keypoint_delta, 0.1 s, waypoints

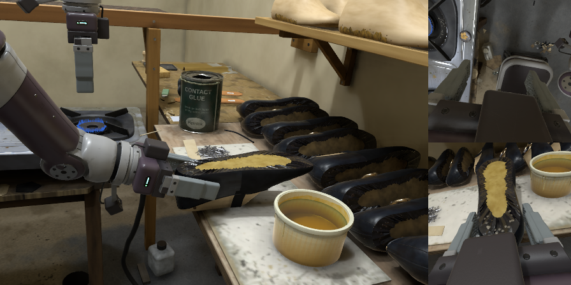R 5 299 566, 91 27 30, 31 0 -95, 74. L -233 174 698, 0 100 0, 31 0 -95, 94. Camera 878, 3 38 93, 100 -8 0

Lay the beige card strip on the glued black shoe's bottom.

R499502500502499495499498503 L500500500501501499501500499
